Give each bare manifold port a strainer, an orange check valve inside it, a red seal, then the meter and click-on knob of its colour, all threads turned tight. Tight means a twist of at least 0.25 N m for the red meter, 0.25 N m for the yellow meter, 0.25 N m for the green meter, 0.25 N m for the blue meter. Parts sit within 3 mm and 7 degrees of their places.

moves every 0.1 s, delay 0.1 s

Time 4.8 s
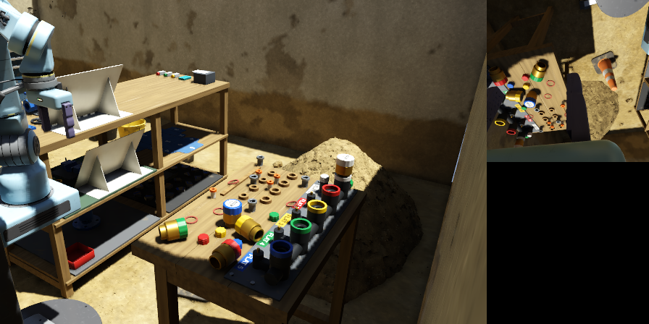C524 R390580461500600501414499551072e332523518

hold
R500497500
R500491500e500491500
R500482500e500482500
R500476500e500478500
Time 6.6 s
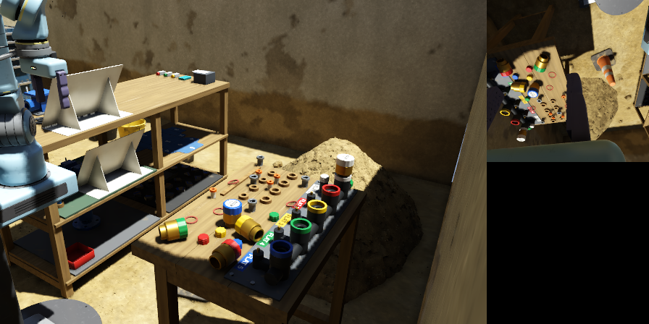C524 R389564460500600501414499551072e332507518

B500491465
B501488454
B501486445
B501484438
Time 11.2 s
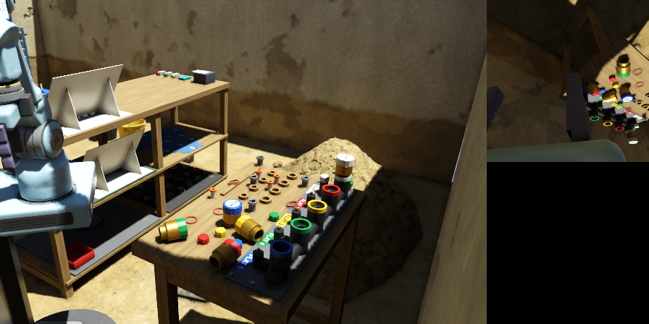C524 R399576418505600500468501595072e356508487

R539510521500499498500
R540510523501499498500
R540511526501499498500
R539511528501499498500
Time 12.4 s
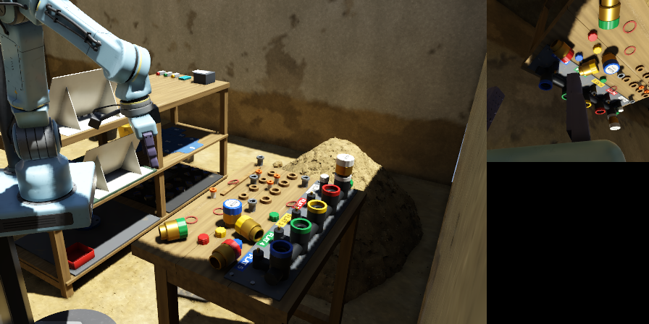C524 R450591455513599504459502591072e373510486

R532513541500493496500
R531513542500492496500
R530513542500491496500e521505506
R529513542499490496500e522505509
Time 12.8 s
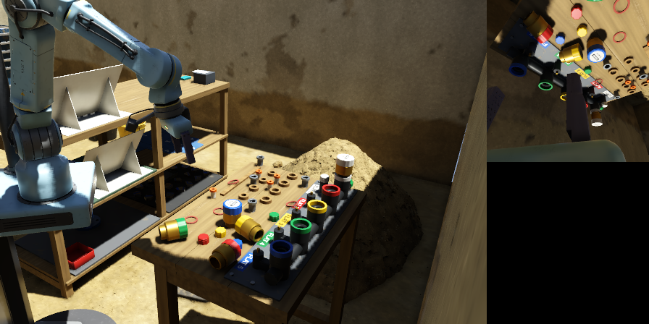C524 R464597473518598506449504586072e381512486

R528513541499490495500e521506509
R527512539498491494500e521506509
R527512538498491494500e521507510
R527512536497492494500e522507512
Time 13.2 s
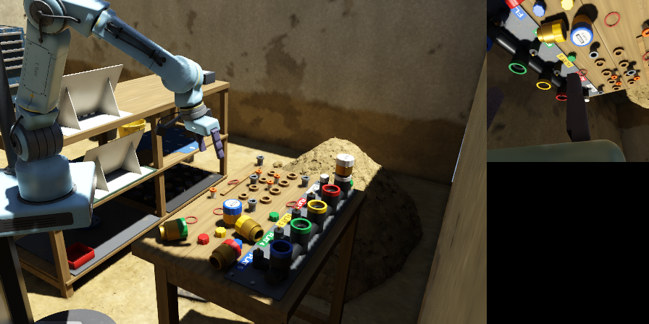C524 R477602490524597506437511577072e391515490

R528512533497492493500e522508514
R528510532496492493500
R528509531495492492500
R528509529495491492500
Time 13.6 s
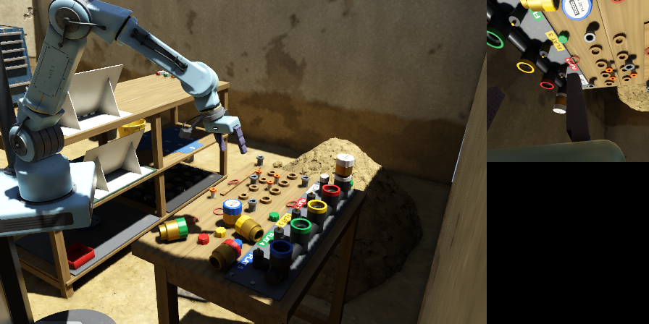C524 R490607504533594504430521568072e401519495

R528508529495491491500e520509521
R528508531495491491500e518508525
R526507534495491491500
R524507535495491491500
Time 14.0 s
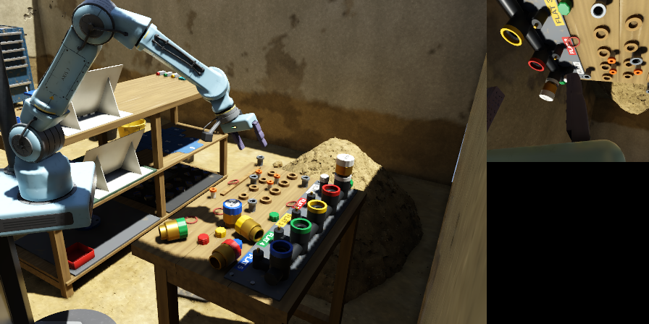C524 R503611517544590502425536555072e410523503

R523506537495490491500
R521506539495489491500
R520506539495489490500
R518505539495488490500
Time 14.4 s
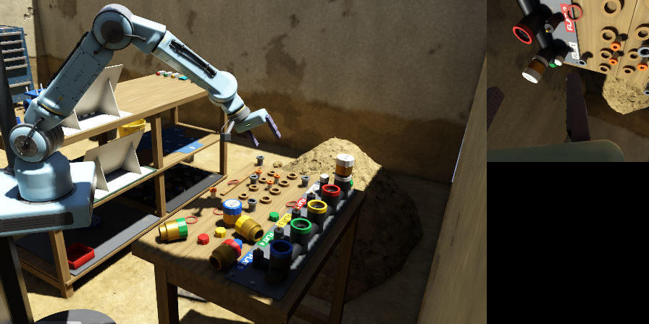C524 R514614533555584502423550540072e418527514

R517505539494487491500
R516506536492486490500e506512535
R515506533491485490500e504512537
R515505530490484489500e504512533
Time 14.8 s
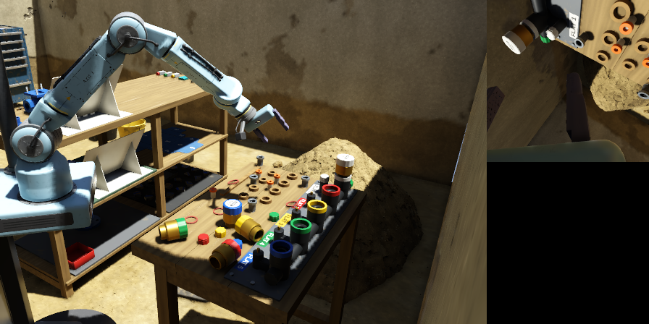C524 R522617549565576506425563517072e422532527

R515505526488483489500
R513505524486482489500
R512503522485482489500
R510502519485482489500
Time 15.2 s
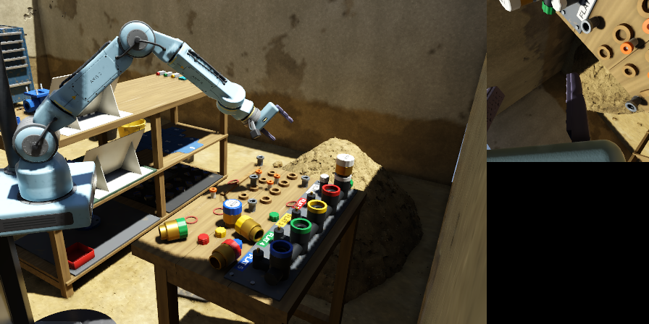C524 R528619560574567511435574484072e424538540

R509500518484482490500
R506500520484482490500
R505499520484482491500e495513528
R503497521485482492500e494512525
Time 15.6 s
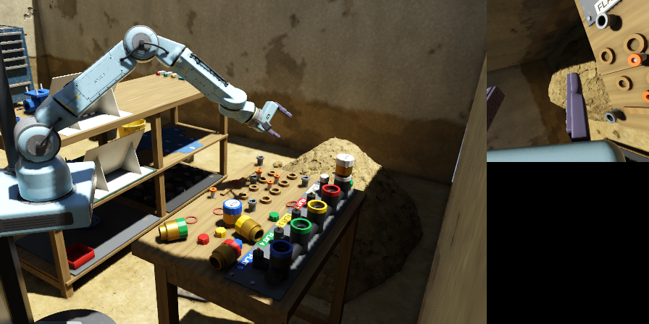C524 R532619568579559517455574450072e424543553

R501497521485483492500
R499497522485483492500
R497496523485483493500e492510522
R496495522486484493500e490510523
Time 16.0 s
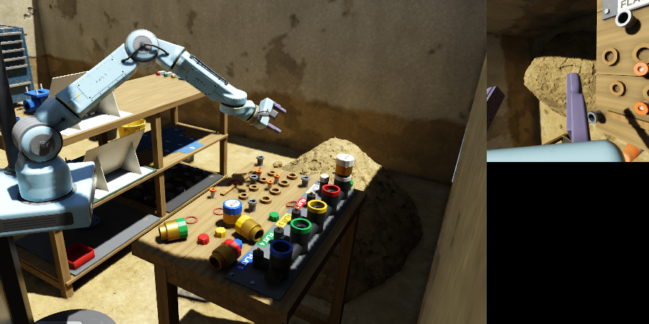C524 R533618578579556524479563425072e421548563

R494496524486484494500e490510521
R494496522487485494500e491509519
R493496521487485494500e490509518
R492495521488486495500e490508517
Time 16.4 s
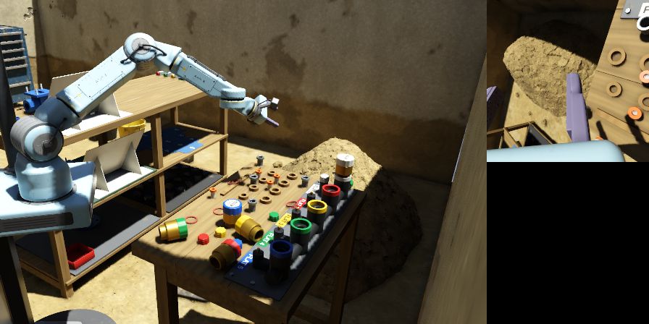C524 R531616587577555532504546411072e418552572

R491496520488487496500e490507515
R491496519489488496500e490507514
R491496518489489496500e490507513
R491496517490489496500e491506512
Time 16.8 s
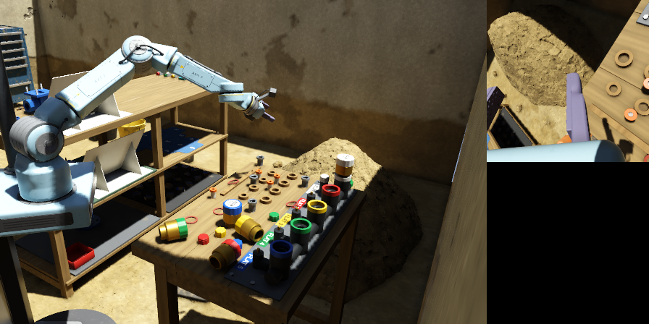C524 R528614596574557536524528407072e413556579

R491496515491490496500e491505511
R492497514492491497500e491505510
R492497513492492497500e492505509
R492497511493493498500e492504508
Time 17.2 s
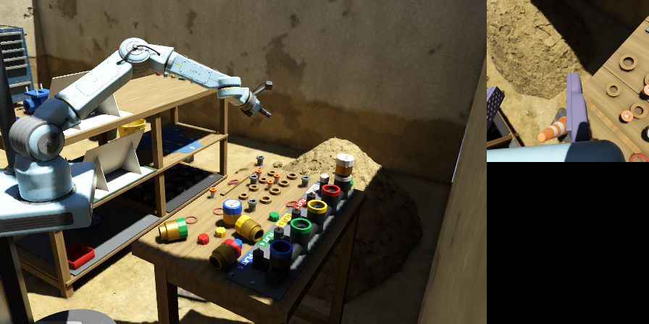C524 R524612603571559539539514409072e410558585

R493497509494494498500e493504507
R494498509494494498500e494503506
R495499508495495498500e495502505
R495498506496496499500e496502504
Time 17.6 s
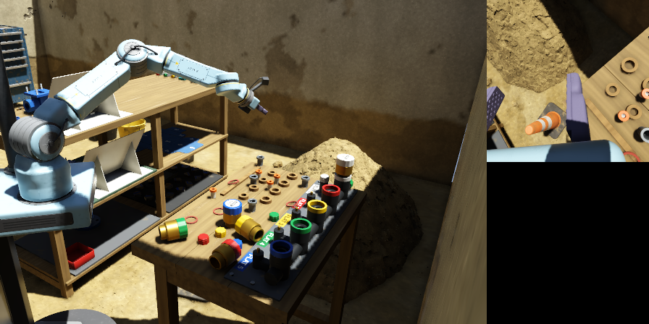C524 R521611607569561540548504412072e407560588

R496499505497497499500e496502504
R497499503498498499500e498501502
Re499501501
R500499500
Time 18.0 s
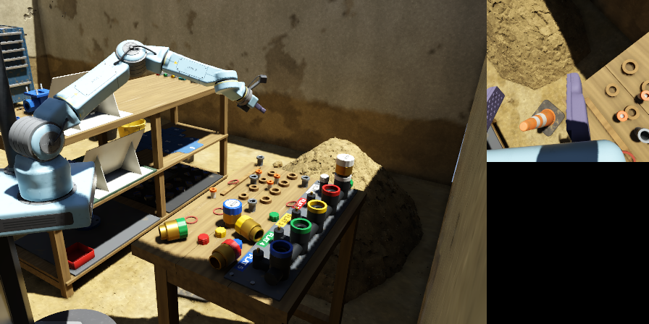C524 R520611609568561540551500414072e405560589

R500500501
hold
hold
R500507499
R500516499
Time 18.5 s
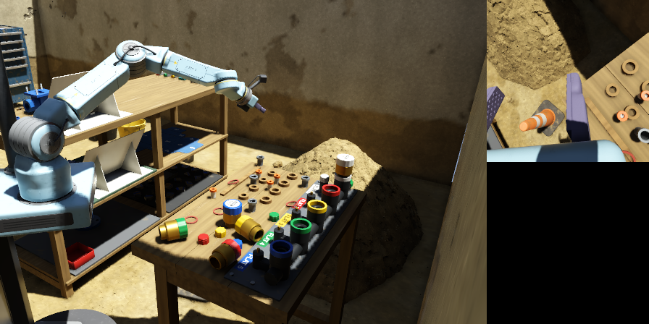C524 R520610609568561540551500414072e405561590

R500530499
R500542499
R501552499
R501555498500500500468e508534510
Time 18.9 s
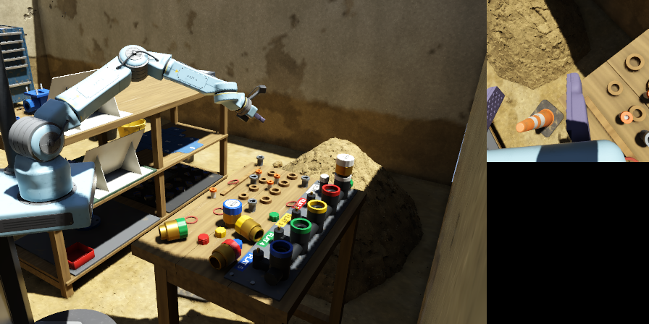C524 R520623609568561540551500414072e407566591

R501554498e508537510
R501550500
R501538500
R501526501
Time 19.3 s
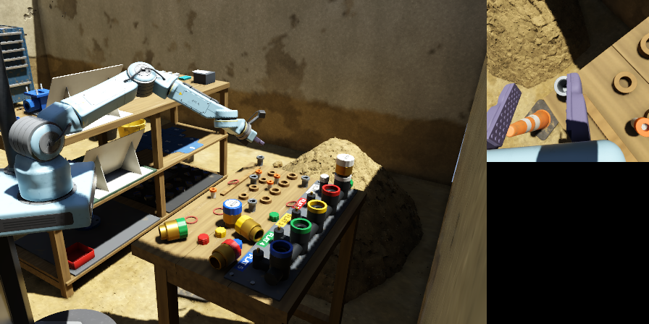C524 R520646608568561540551500414045e411581595

R501513501
hold
hold
hold
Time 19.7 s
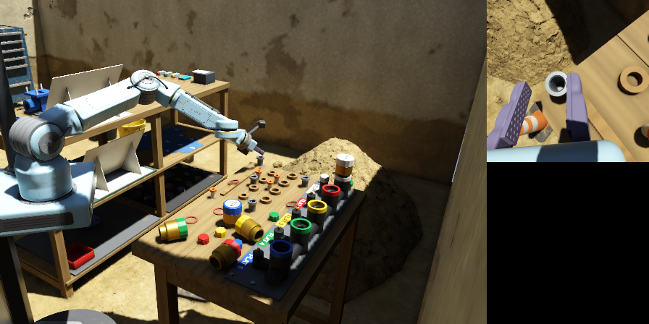C524 R521653608568561540551500414040e412586596

R502508501
R505515502
R505516502
R503510502
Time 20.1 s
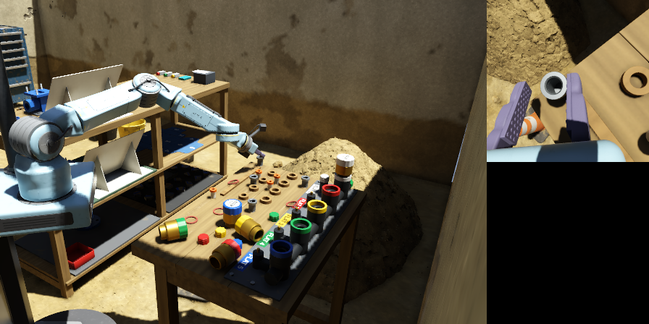C524 R522657609568561540551500414040e413589595

R500505502
R499502503
hold
hold
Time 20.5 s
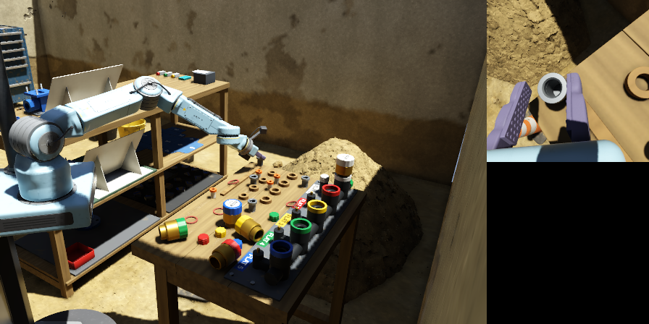C524 R522659610568561540551500414040e414592595

R500500500500500501487
hold
hold
hold
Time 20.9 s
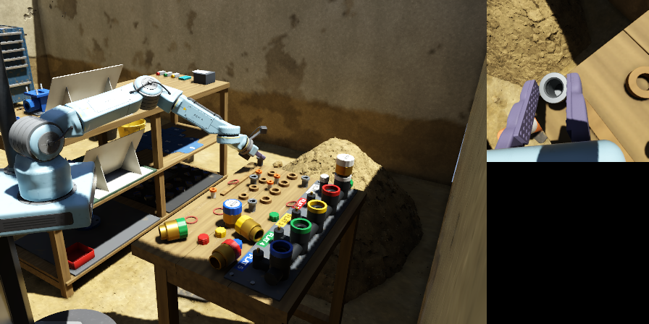C524 R522659610567562540551500414030e414591595

hold
R500500500500500500497
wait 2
R500488500
R501476497500501500500
R508469484500503500500
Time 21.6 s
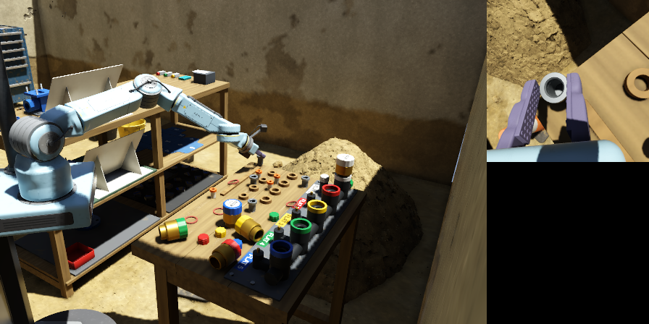C524 R522655610567562540551500414029e414590595

R516470469499506500500
R522474457499507501500e513483485
R523479453500507501500
R524484452500508500500
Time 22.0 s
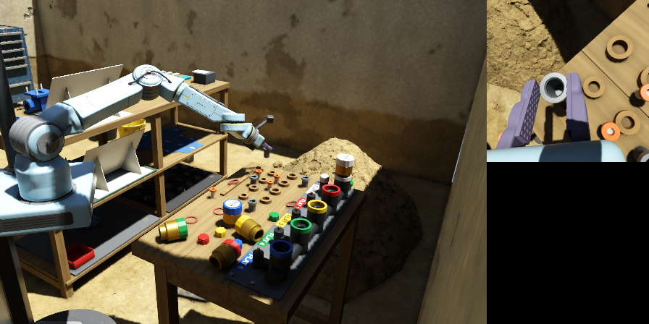C524 R529643595570563534543500410029e417581590

R524486452500508500500
R525486451500507500500
R525488451500507500500
R525489451499507500500e521500477
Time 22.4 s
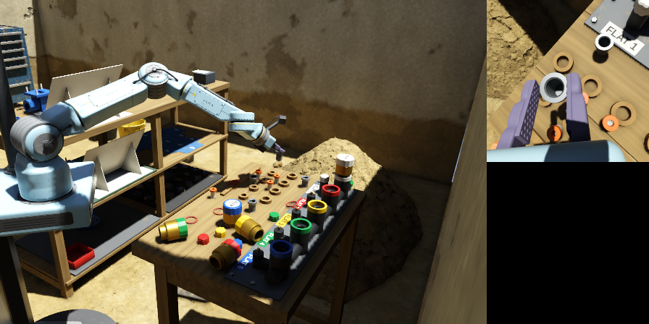C524 R538637573573563526533500406029e425577581

R525489452500507500500e521502476
R526491451500508500500e522503474
R526492451500507500500e521504472
R526493452500507500500
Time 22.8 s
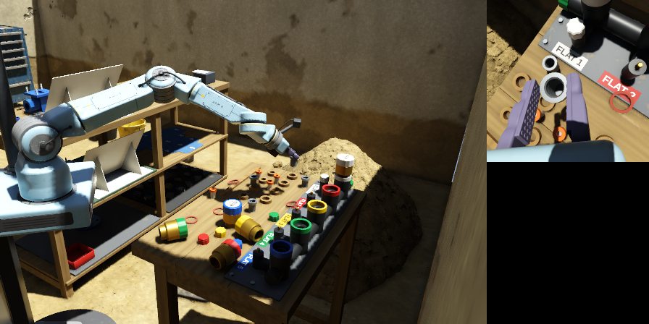C524 R548633552576563517522500402029e434577569

R527494451500507500500
R528495452500507499500
R529497453500507499500
R527503461500507499500
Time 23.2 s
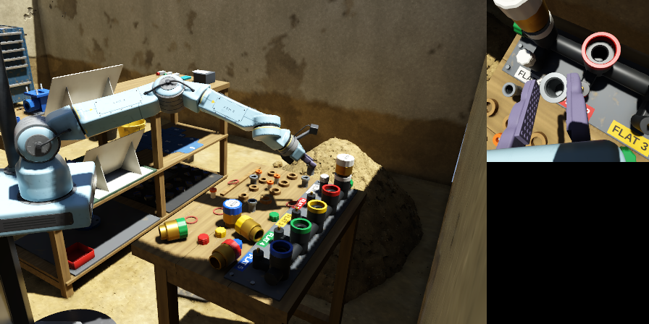C524 R559631530577563509512500401029e443581555

R523507472500507499500
R514506486
hold
hold
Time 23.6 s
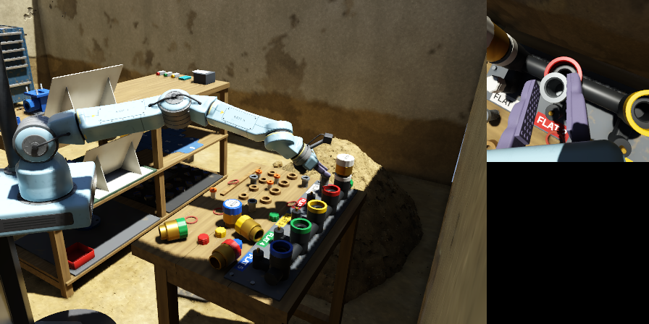C524 R567633519578562503504500400029e450589542

hold
R509503501
R517507502
R514513501
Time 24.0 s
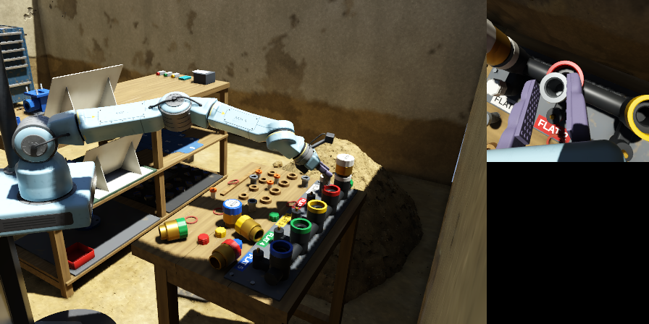C524 R569633519578562503504500400029e450591540

R507514501
R502514501
R501517500
R500514501
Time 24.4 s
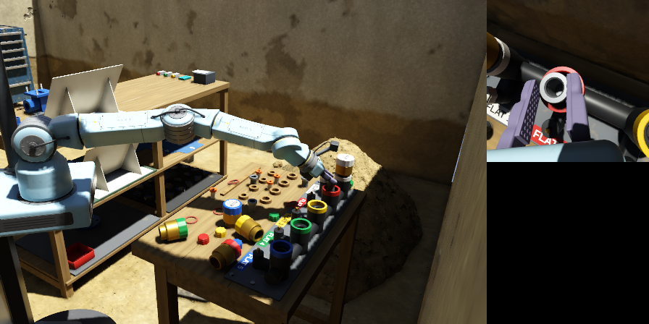C524 R572640519578562503504500400029e453598534

R500510501
R500505501
hold
hold
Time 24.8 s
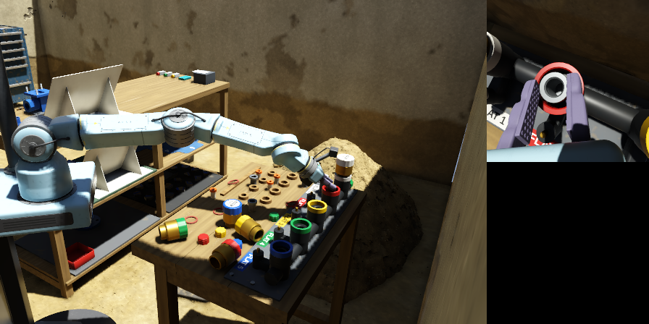C524 R573643519578562503504500400029e453601534

R500500500501500500509
hold
hold
hold
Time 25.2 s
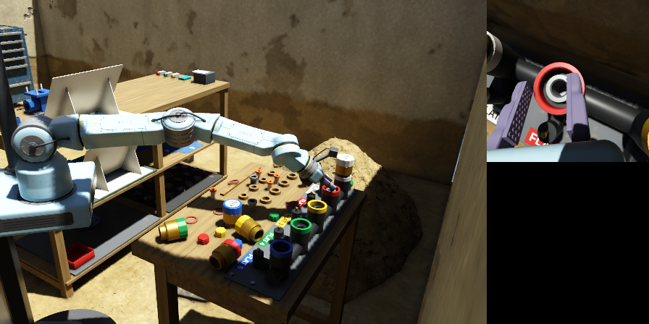C524 R573643520578562504504501400038e453601534

R500498500
R500488499
R499479500
R493483516499500502500
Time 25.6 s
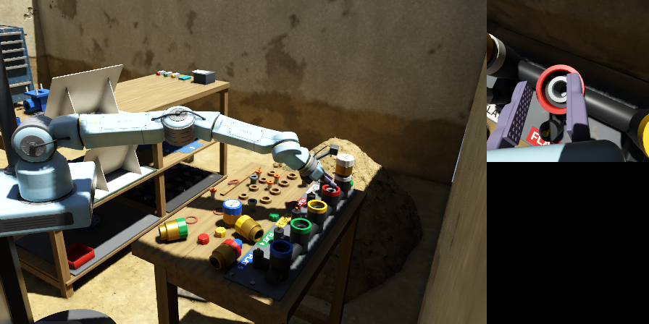C524 R573640519578562503504501400038e453600534

R486495535499500505500
R482505546499500506500
R482511545499500505503
R483515546500500505500
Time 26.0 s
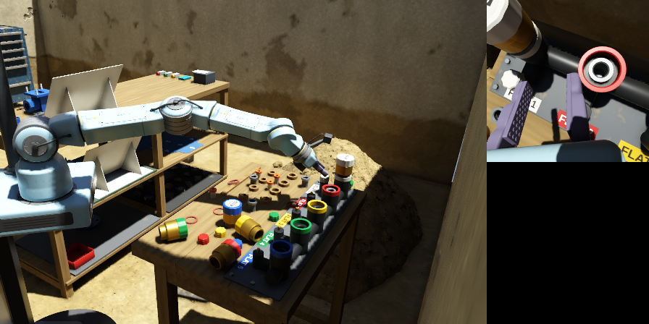C524 R567639534574567503504500400038e450595544

R483517546500500506500
R483518545499500506500
R484519542499500505500
R487520537500500505500
